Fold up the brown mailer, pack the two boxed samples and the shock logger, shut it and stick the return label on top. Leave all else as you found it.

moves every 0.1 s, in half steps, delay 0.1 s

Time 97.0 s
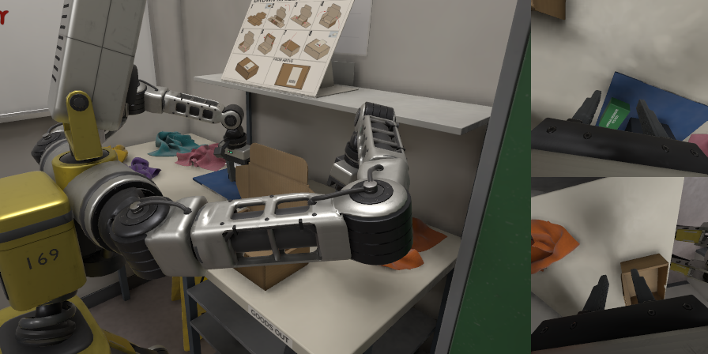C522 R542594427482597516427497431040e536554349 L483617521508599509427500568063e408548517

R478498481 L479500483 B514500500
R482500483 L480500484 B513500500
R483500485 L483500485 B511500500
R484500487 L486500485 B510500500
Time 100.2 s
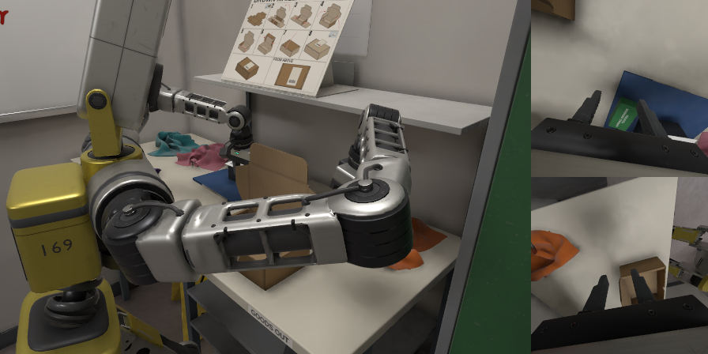C522 R543594422482597516425497434040e532550345 L488617519508599508430500571063e415551532

R495500539500492500500 L463498520500490500500 B500500476
R495500539500490500500 L461500521500492500500 B500500477
R493500538500490500500 L463500520500492500500 B500500477
R493500538500492500500 L463500520500490500500 B500500478
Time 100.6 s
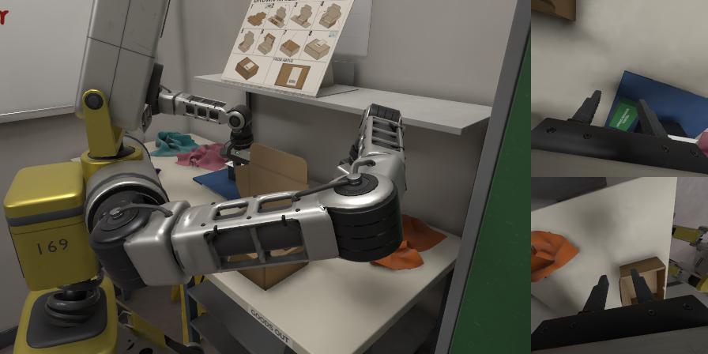C522 R543594422482597516425496434040e529550346 L488617519509599508430500571063e415554533

R494500535500492500500 L464500518500490500500 B500500478
R494500535502492499500 L464502518500492500500 B500500479
R494500535502492499500 L466500517500492500500 B500500481
R493500533500492500500e501492535 L468500516501492502500 B500500482
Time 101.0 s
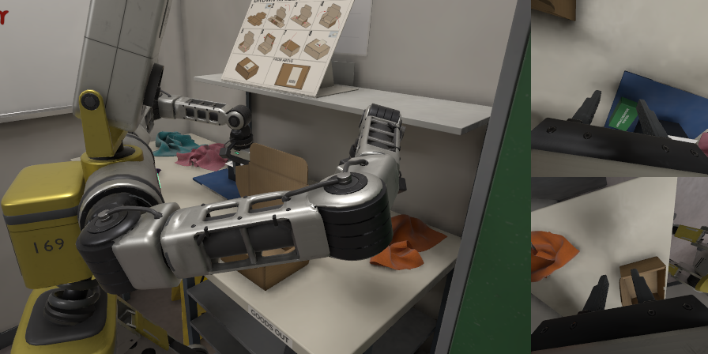C522 R543594422482597516425497434040e527550347 L488617519509599508430501571063e414559534

R495500532500492500500 L470500517501492502500 B500500483
R495500529500492500500 L472500516500492500500 B500500484
R494500528500492500500 L474500515500494500500 B500500486
R495500525500494500500 L475500514500494500500 B500500487
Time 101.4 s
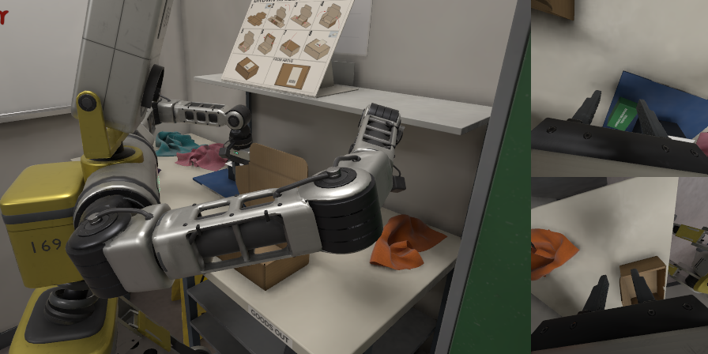C522 R543594423482597516425497433040e524549349 L487617519509599508429500571063e413563535

R495500522500496500500 L476500511498494501500 B500500489
R497500521500496500500 L478500510500496500500 B500500490
R498500518500494500500 L482500509500496500500 B500500492
R498500516 L485500510500496500500 B500500494
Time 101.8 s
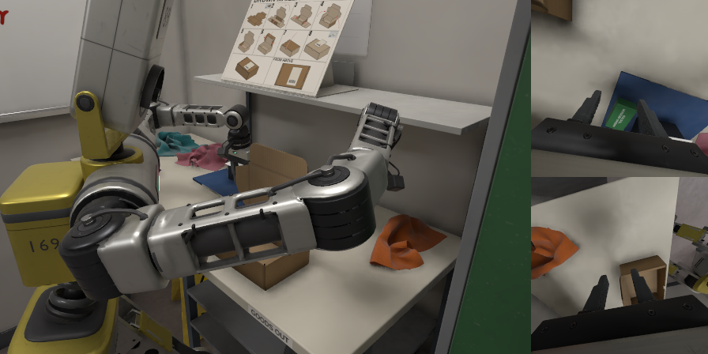C522 R543594424481597515426496433040e523549350 L486617520508599508429500570063e412567534

R497500514502498499500 L488500508500496500500 B500500496
R498500511502498499500 L489500505
R498500508500498500500 L492500503500498500500
R499500506 L495500503
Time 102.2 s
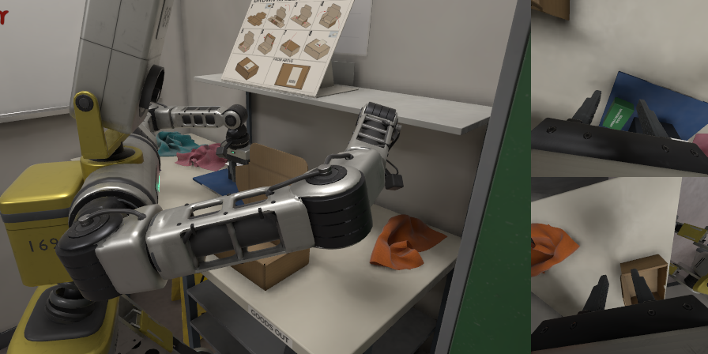C522 R543594425481597516427497432040e523550352 L485617521508599508428501569063e411569534

R499500503500498500500 L497500502
R501500502 L497500502
hold
L500500500
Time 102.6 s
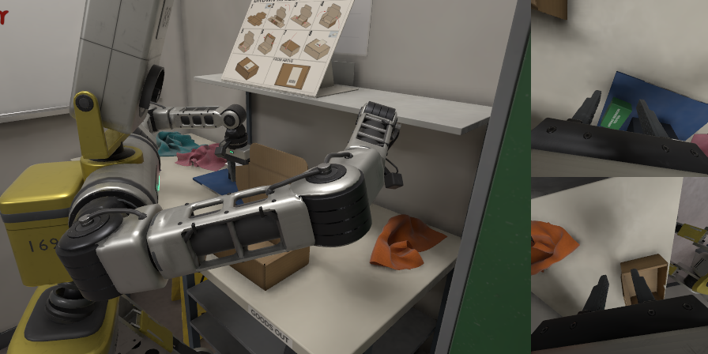C522 R543594426481597516427497432040e523550353 L484617521509599508428501569063e410569534

hold
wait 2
L536508522508484495500
L572516544515466490500
L580518550515458490500
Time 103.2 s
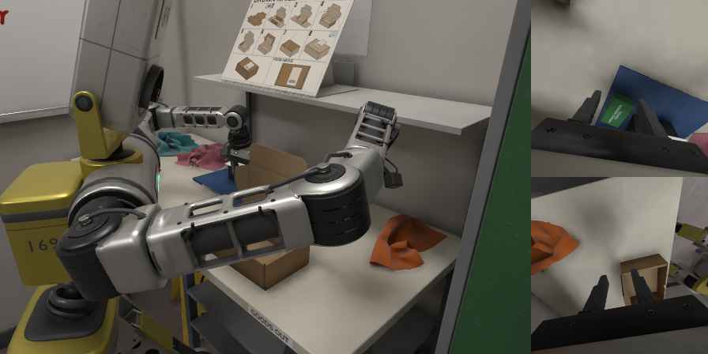C522 R543594426481597516427497432040e523550352 L492619526511598515420500560063e416565535

L572514548512454492500
L562508548511452495500
L556504545509454496500
L535502528505472497500
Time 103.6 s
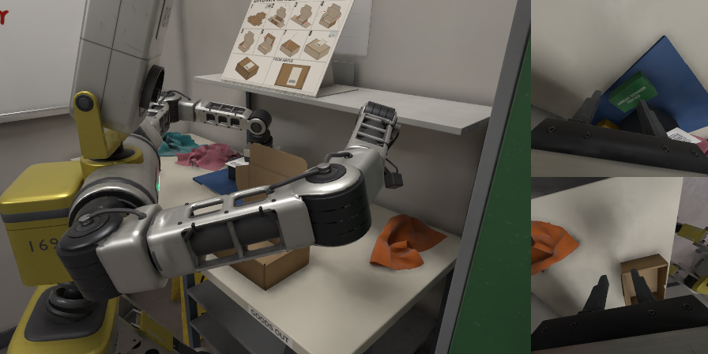C522 R543594426481597515427497432040e523550352 L506621536507596526404499529063e431559534

hold
L500500500502498499500
L500500500
hold
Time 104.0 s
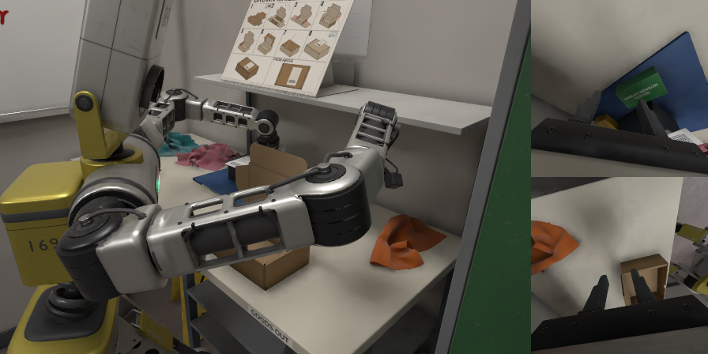C522 R543594426481597516427497432040e523550352 L507621537507596527403500524063e433558534

hold
hold
L498500501
hold
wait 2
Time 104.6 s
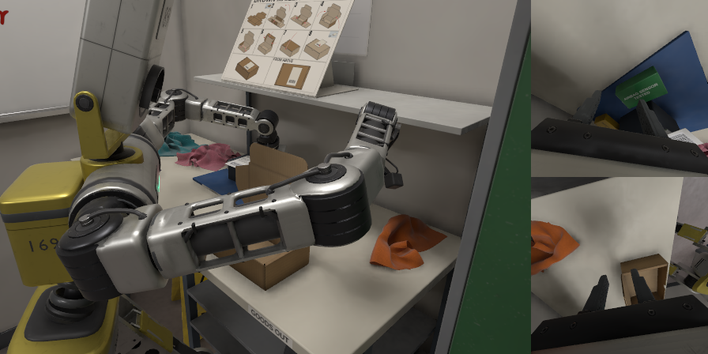C522 R543594426481597516427497432040e523550353 L507621537507596527403500525063e433558534

L519500521500480500500
L536500541502460499500
L545502547503452501500
L541502548503450501500
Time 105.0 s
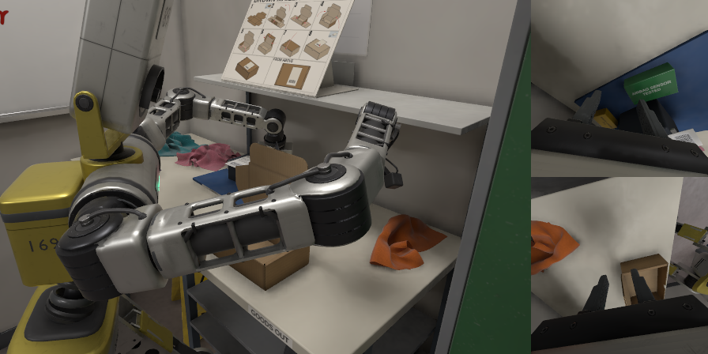C522 R543594426481597515427497432040e523550352 L513621544500596529400499501063e442556532

L536500548504450499500
L530500554504452499500
L524502566502456499500
L518504575498458497500
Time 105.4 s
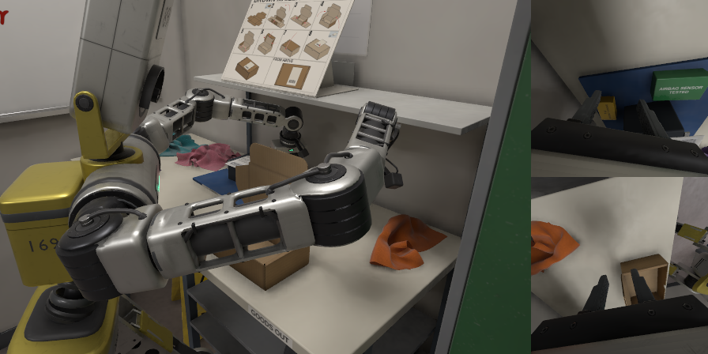C522 R543594426481597516427497432040e523550352 L520621556489595528406499465063e456557527

L511504572496464498500
L503502560496472498500
L500500536499484498500
L498500516
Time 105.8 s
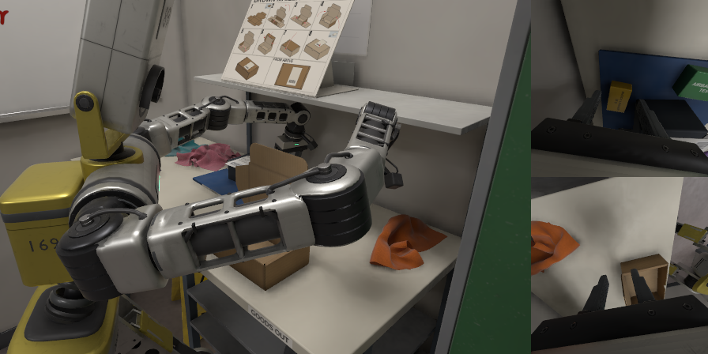C522 R543594426481597515427497432040e523550352 L521622568485596523416499446063e466562522

L499500503502500499500
hold
hold
L497512502
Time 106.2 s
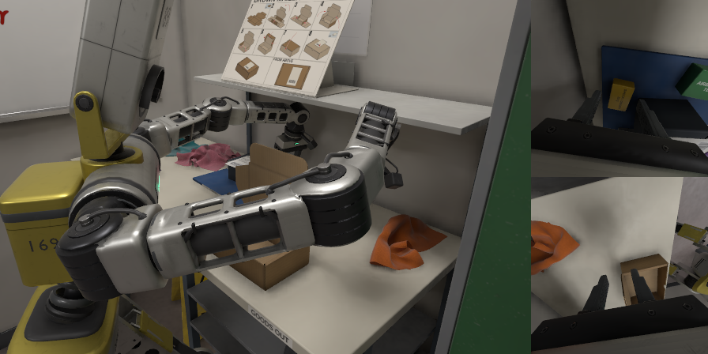C522 R543594426481597516427497432040e523550352 L521622569485596523416500446063e466562522

L494524502
L496530501
L499530498
L500526500
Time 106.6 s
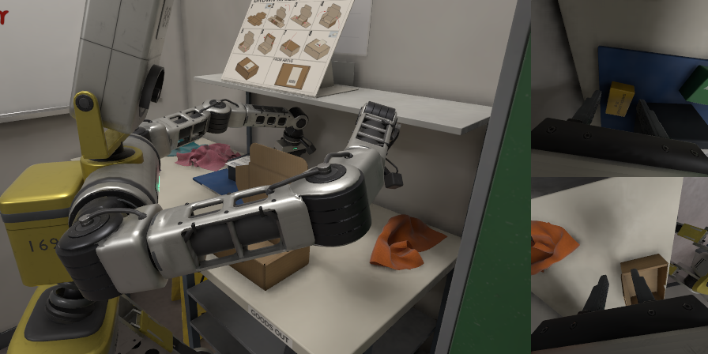C522 R543594426481597516427497432040e523550352 L520628569485596523416500446063e465565523

L500520500
L500512500
hold
hold
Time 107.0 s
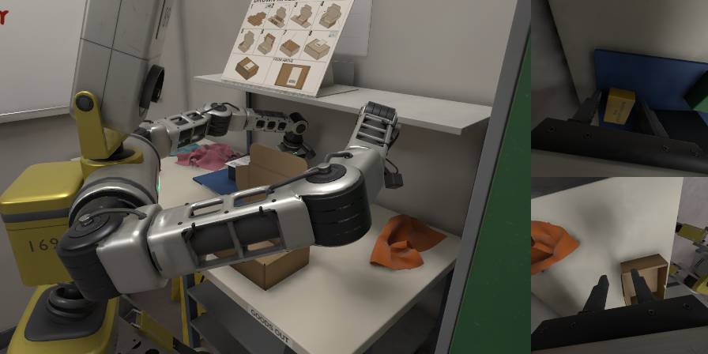C522 R543594426481597516427497432040e523550353 L520631569485596523416500446063e466566523

L500500500500500500472
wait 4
L500500500500500500493
hold
hold
L514470470500508500500e492470503
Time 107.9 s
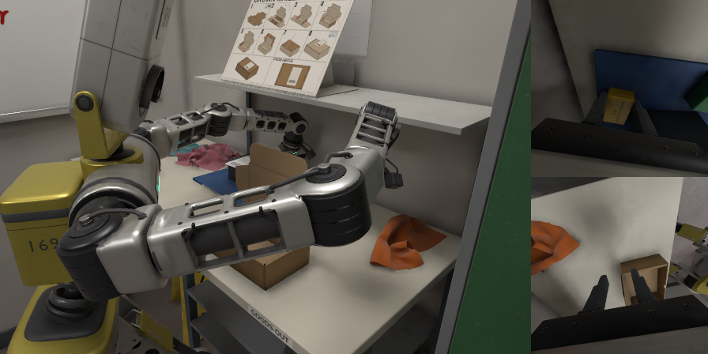C522 R543594426481597516427497432040e523550353 L520631569485596523416500446041e466566523

L526444440501516502500
L521448419503526501500
L509472415501536502500
L489486428499544503500
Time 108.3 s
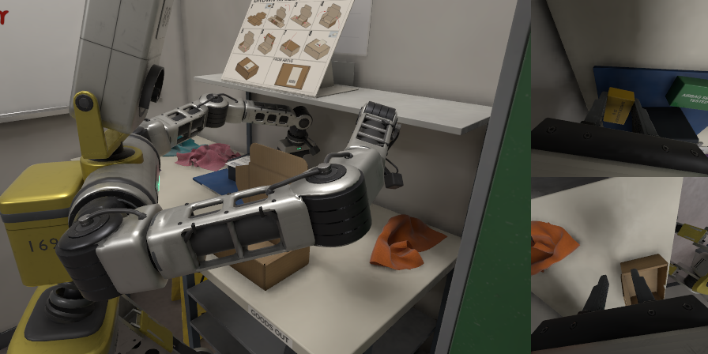C522 R543594426481597516427497432040e523550353 L524622555489596527409501459041e460557525

L473492444498548501500
L459498452497550499500e432490528
L452498455497550499500
L449498455498550501500
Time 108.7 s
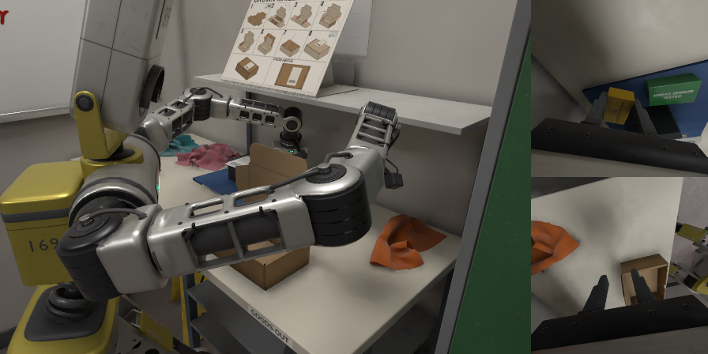C522 R543594426481597516427497432040e523550353 L518620543499596529400500495041e445555531

L446498457497550502500
L442498459495550503500
L439496461492548503500
L437496462489548505500
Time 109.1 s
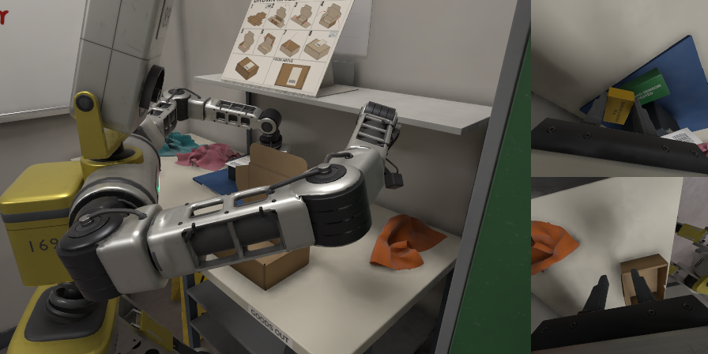C522 R543594426481597516427497432040e523550353 L506620534508596525405500532041e429560535

L437496465488548508500
L435494466490548507500
L436494468490546507500
L461498480493528504500
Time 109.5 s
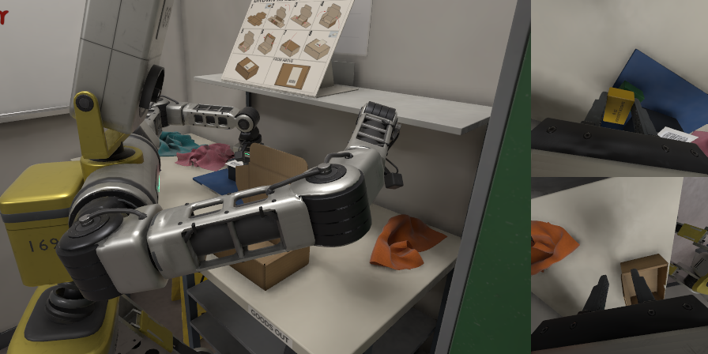C522 R543594426481597516427497432040e523550353 L492619526512598514423500564041e413567535

L487500494
L500500500
hold
hold
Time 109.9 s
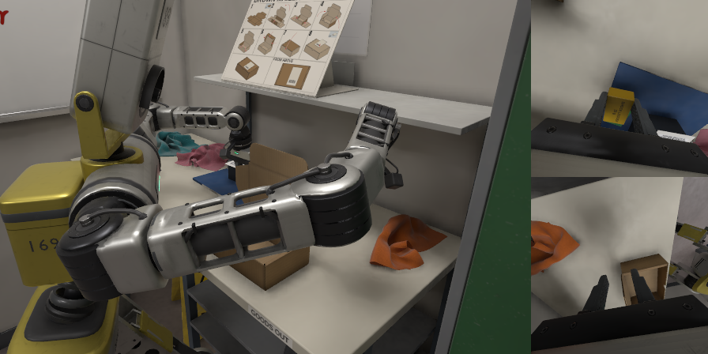C522 R543594426481597516427497432040e523550353 L488618524511599511428500570041e412568534

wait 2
R501500497 L502500499 B500500502
L503500498500502500500 B500500504
R499500496500502500500 L506500498 B500500506
R500500493 L508500497500502500500 B500500507
R503500491500502500500 L508500495 B500500509
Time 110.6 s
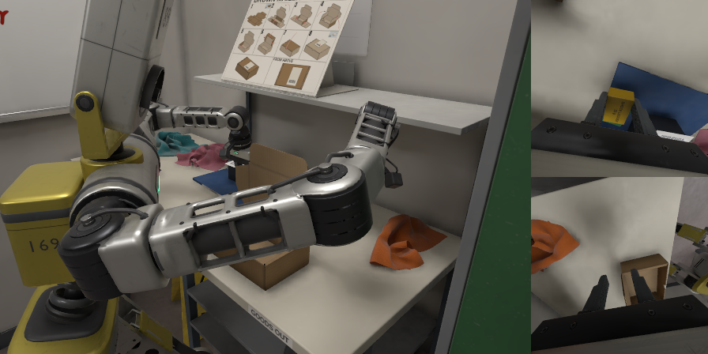C522 R542594427481597515427497431040e524550353 L488618525511599511428500569041e411567534

R504500488500502500500 L512500492500502500500 B500500511
R503500486500504500500 L514500493500504500500 B500500513
R502500482500504500500 L518500491500506500500 B500500515
R503500479500506500500 L521498489500506500500 B500500516
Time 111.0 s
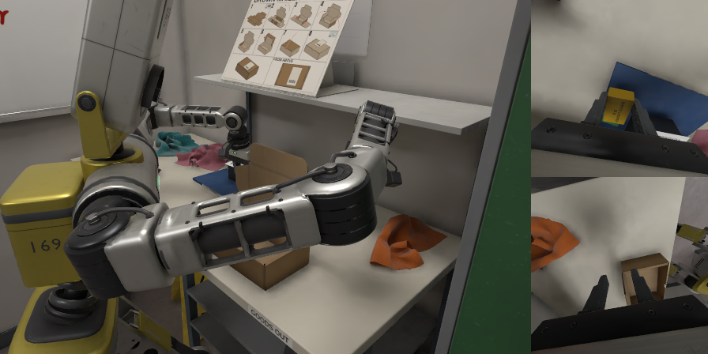C522 R542594428481597515428497430040e526550354 L486619526511599511427500569041e410565534

R506500477500506500500 L523498487500506500500 B500500518
R505500475500506500500 L527500487500506500500 B500500519
R506500472500506500500 L529500486500506500500 B500500520
R506500470500508500500 L532500484502506499500e534476501 B500500521
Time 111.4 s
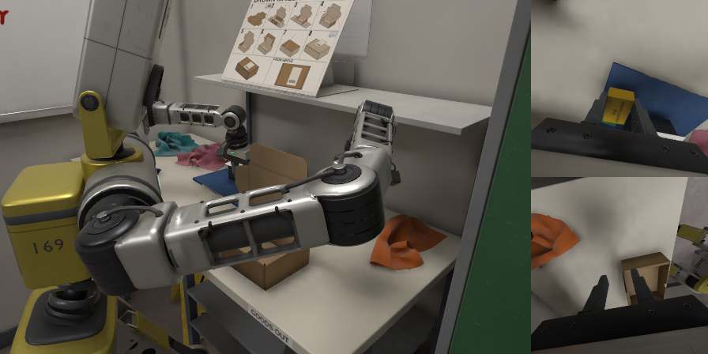C522 R542594429481597515429497430040e528550354 L485619526510599511427500568041e408562534

R507500467500508500500 L534498483502508499500 B500500522
R506500465500508500500 L534498483500510500500 B500500523
R506500465498508501500 L536500482500510500500 B500500523
R508500464498508501500e495494467 L538500482499508498500 B500500523
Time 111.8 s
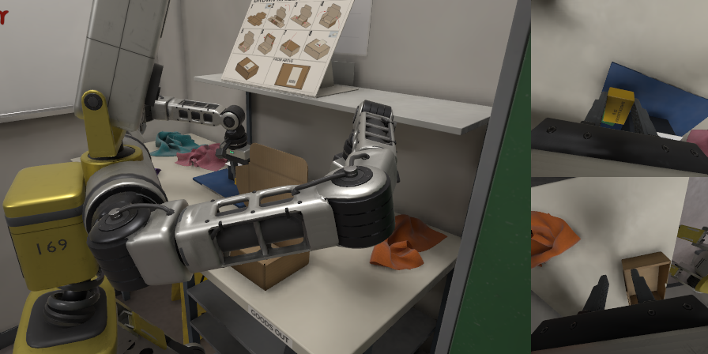C522 R542594430481597515429497429040e532551354 L484618527510599512426500568041e408558533

R508500461500510500500 L539500479499508498500 B500500524
R508498461500510500500 L539500479500510500500 B500500524
R507500462500510500500 L541498478500510500500 B500500524
R508500461500510500500 L540500481500510500500 B500500524
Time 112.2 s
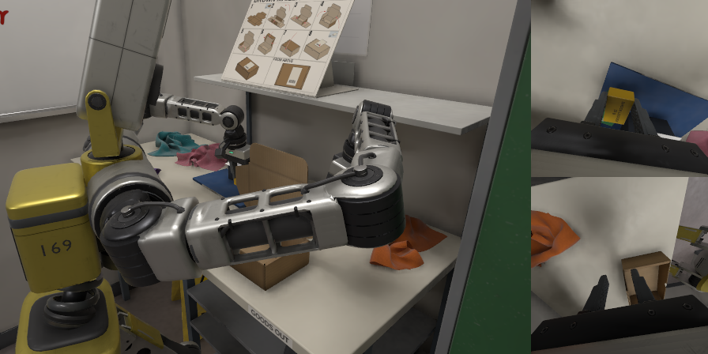C522 R542594430481597515430497429040e535551353 L484618527511599512426500567041e408555532

R508500461500510500500 L540500481500510500500 B500500524
R508500461500508500500 L539500479500508500500 B500500523
R508500461500508500500 L539498479500508500500 B500500522
R508498461500510500500 L540498481500510500500e540486495 B500500521
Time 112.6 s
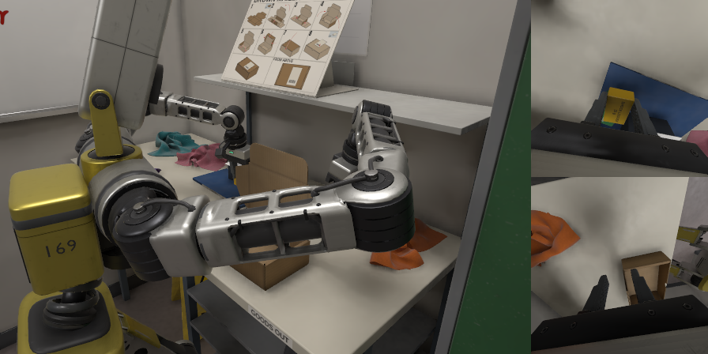C522 R542594430481597515430497429040e537552352 L484618527510599512426500567041e408553531

R508500464500510500500 L537500480500510500500e542486494 B500500521
R507500467498508501500 L536500482502508499500 B500500520
R507500467498508501500 L534500483501508497500 B500500518
R505500468500508500500 L533500485499508498500 B500500516
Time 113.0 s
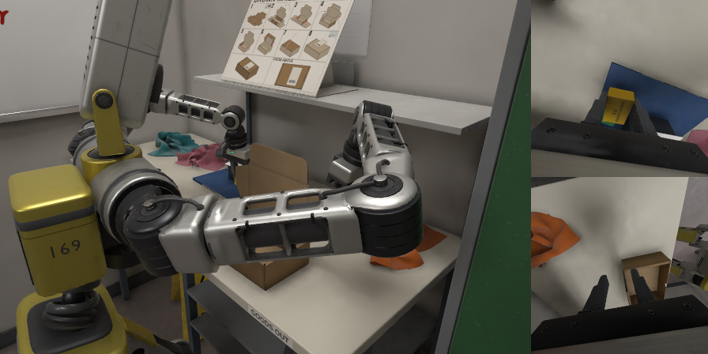C522 R542594430481597515429497430040e539553351 L485618526511599512426500568041e408551529

R506500470500506500500 L532500484500508500500 B500500515
R506500472500506500500e494498476 L528500484500506500500 B500500514
R505500475500506500500e494498476 L525500486500506500500 B500500512
R505500478500506500500e495502477 L524498489500506500500 B500500510
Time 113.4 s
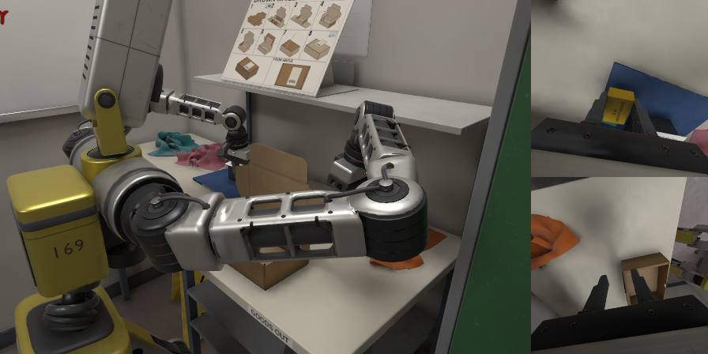C522 R542594428481597515429497430040e540553350 L486619526511599511427500568041e409551527

R504500481500504500500e495502482 L522498490500504500500 B500500509
R504500483500504500500 L518500491500504500500 B500500507
R503500486500504500500 L513500491500504500500 B500500505
R501500487 L510500493
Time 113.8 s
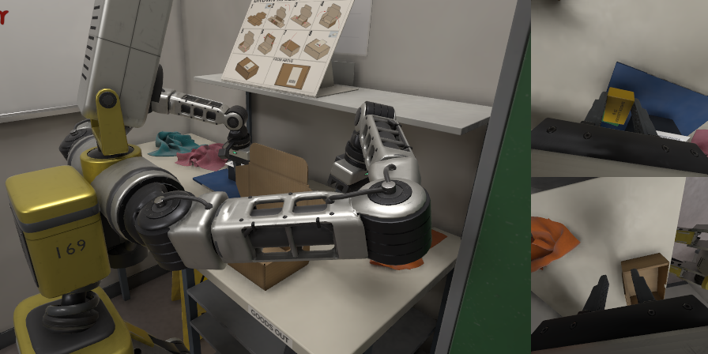C522 R542594427481597515428497431040e540554349 L487618525511599511428500569041e411551526

R501500490500502500500 L509500496500502500500
R503500493 L508500497
R502500496 L505500497500502500500
hold
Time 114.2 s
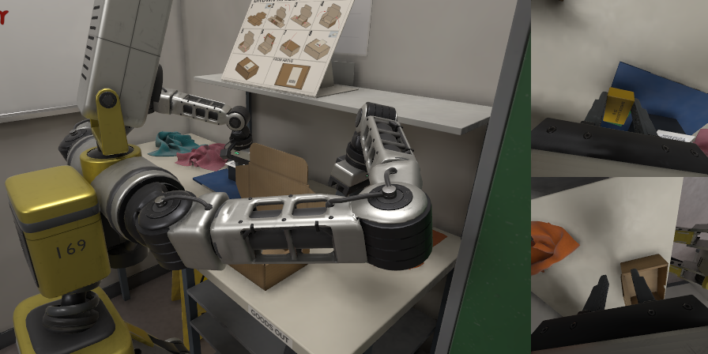C522 R543594426482597516427497432040e540554347 L489618524511599511428500570041e412551526

hold
L459492474496504505500
L418484448489508509500
L404478436488508510500
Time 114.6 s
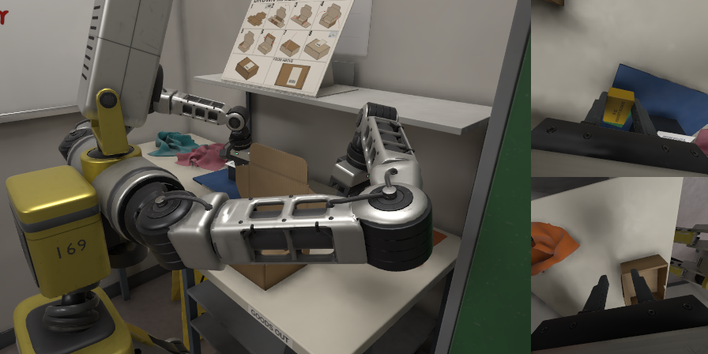C522 R543594426481597516427497432040e540554347 L483617520509599509430500572041e406550527

L408480431489508512500e440490499
L415482421490504511500
L423482414492502510500
L442482407494500509500
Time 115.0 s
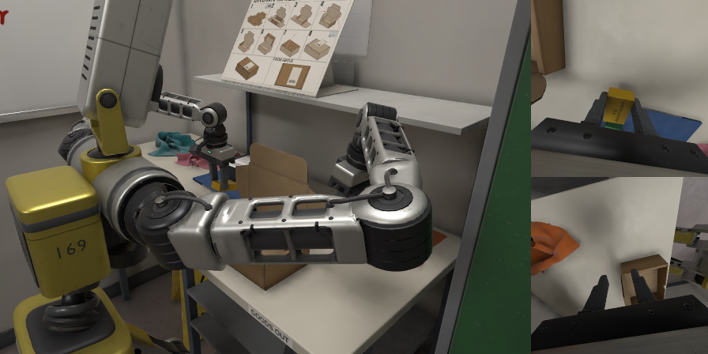C522 R543594425481597516427497432040e540554347 L464613505502600501433500575041e394549527

L468484399
L509488401502500499500e563462490
L547492407506498491500e597452480
L570496414510498489500
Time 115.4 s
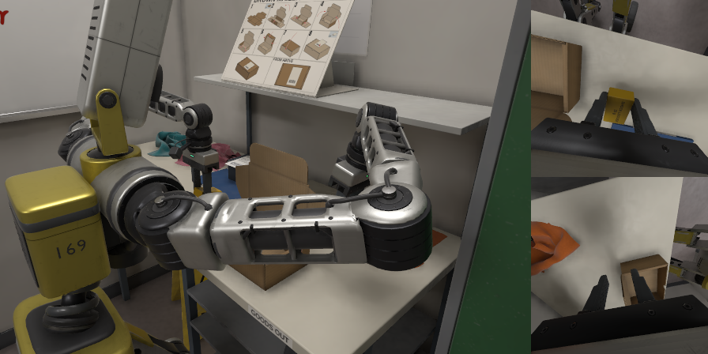C522 R543594426482597516427497432040e540554347 L461610484501600501433500575041e406542524

L580498417510498489500
L585502421508498487500
L587508424510500486500e613478439
L589514428512500485500e609482429
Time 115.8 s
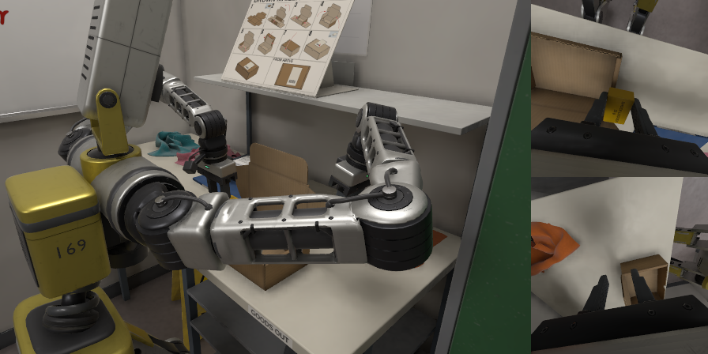C522 R543594426482597516427497432040e540554347 L478610467509599509432499573041e432536513

L589518432512500485500e600492426
L577518443510500486500
L560516456508500487500
L534508475
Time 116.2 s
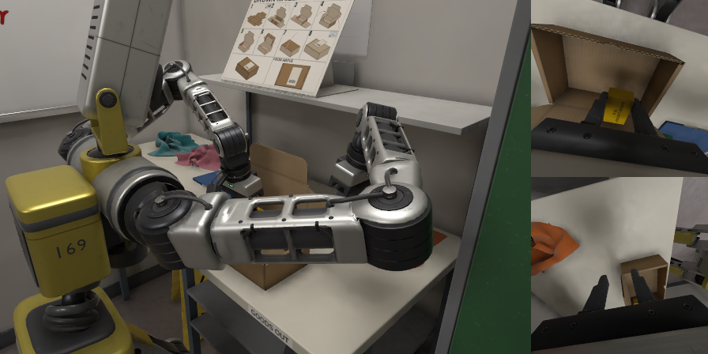C522 R543594425482597516427497432040e540554347 L495614453518597517432499573041e450535499

L513502491
hold
hold
L500500500502500499500
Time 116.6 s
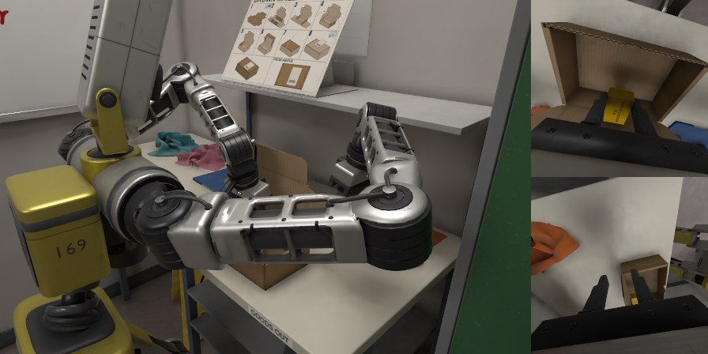C522 R543594426482597516427497432040e540554347 L498615451520596518432500573041e451536498

hold
L500514500
L499538498
L499554498
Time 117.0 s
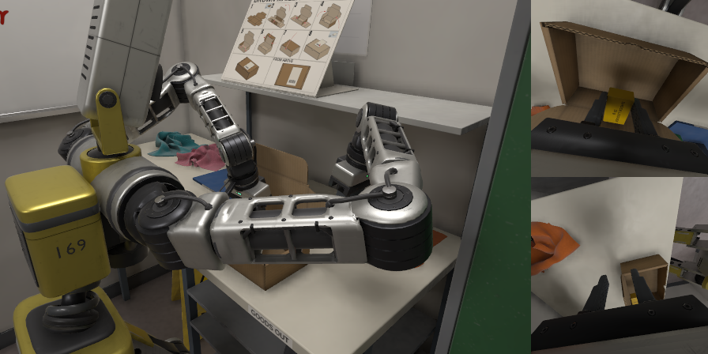C522 R543594425482597516427497432040e540554347 L498617451520596519432500573041e452537498

L500560500
L500554500e516524495
L498542501e513518494
L500530500e509514496
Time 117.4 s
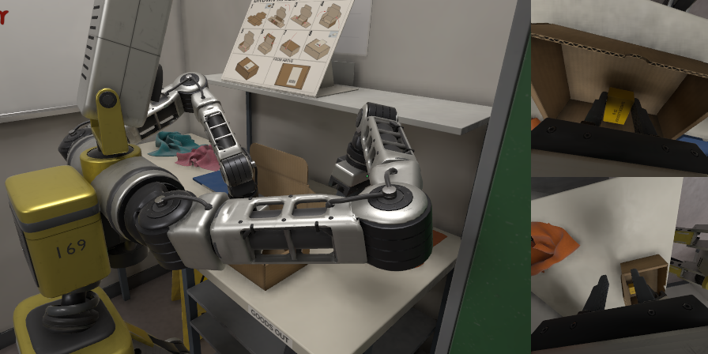C522 R543594425482597516427497432040e540554347 L498629451520596519432500574041e456543496

L500522500
L500512500
L500506500
L500506500500498500510
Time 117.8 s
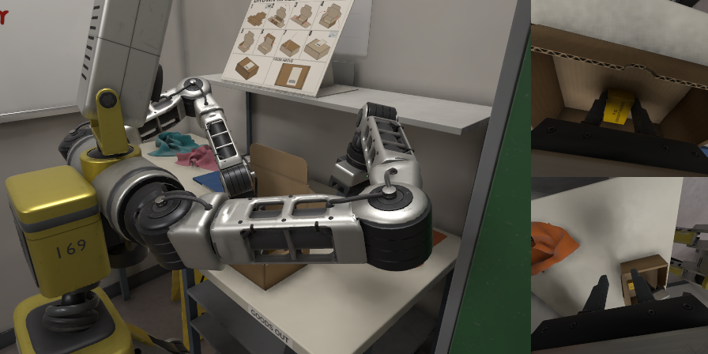C522 R543594425482597516427497432040e540554347 L498633451521596519432500573041e457544496

L500506500500498500508
hold
hold
hold
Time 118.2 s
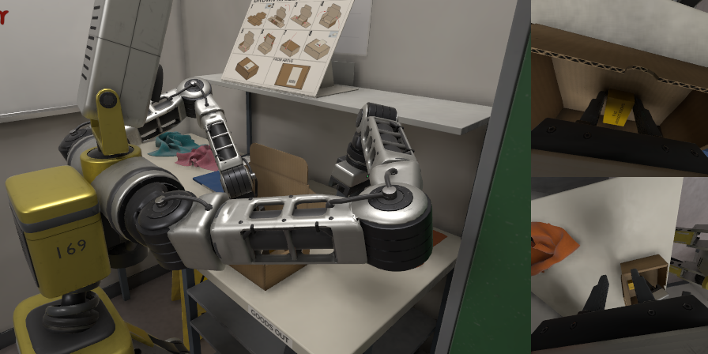C522 R543594425482597516427497432040e540554347 L498633451521596519432500573049e457545496

hold
hold
hold
L500498500
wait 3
L499448498498502504500
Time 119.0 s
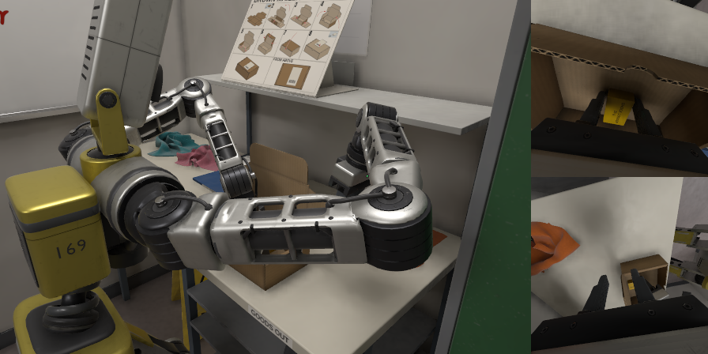C522 R543594426482597516427497432040e540554347 L498633451521596519432500573049e457545496

L492400503494502506500
L470394524490502511500
L446418549488502515500e418466561
L427454571487502516500e403488575
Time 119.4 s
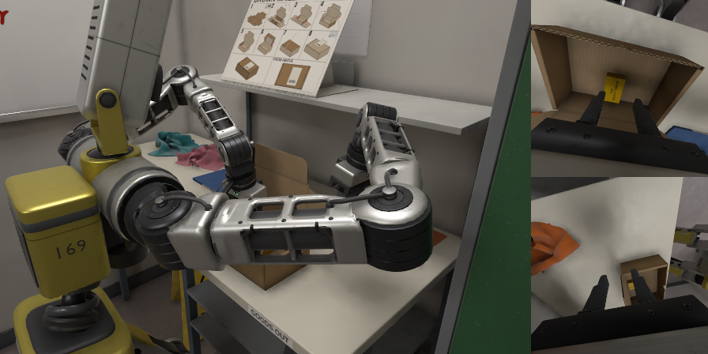C522 R543594425481597516427497432040e540554347 L492613456514598513433500574049e444536505

L415486582487502516516e393512582
L412504588488500515500e388522573
L414508592490500511500
L415508593494500509500
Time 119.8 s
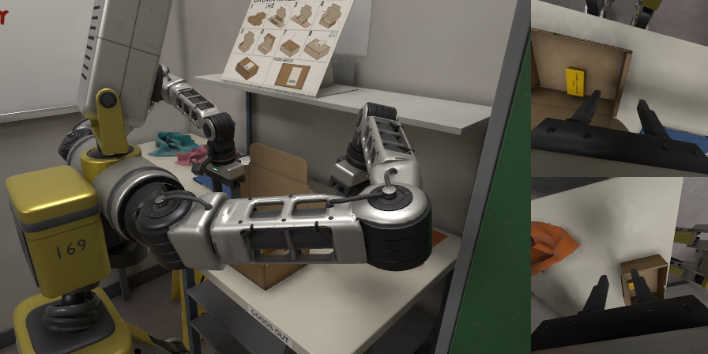C522 R543594426481597516427497432040e540554347 L474612475505600503433501575065e420540521

L416510595495500508500
L423512598496500505500
L432512604498500504500e375540510
L447512613503500501500e394536498
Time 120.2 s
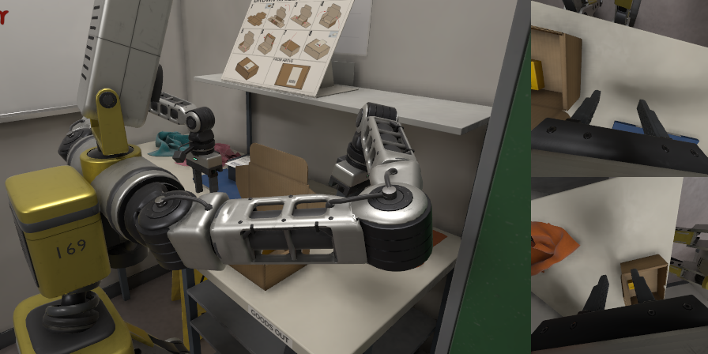C522 R543594426481597516427497432040e540554347 L457614496501600500434501575065e392549526

L464512621508500495500e414536492
L476512625509500492500
L482512626509500492500
L483512628510500493500
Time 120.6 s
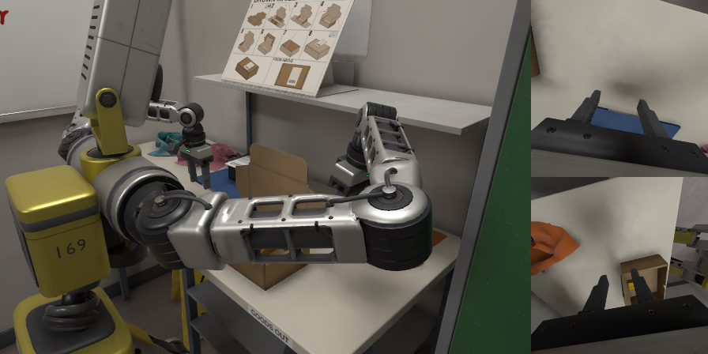C522 R543594426482597516427497432040e540554347 L452616522507600505434501575065e376557524

L484510630510502493500
L486510629511502491500
L486512629511500491500
L490510628511500491500e509500503
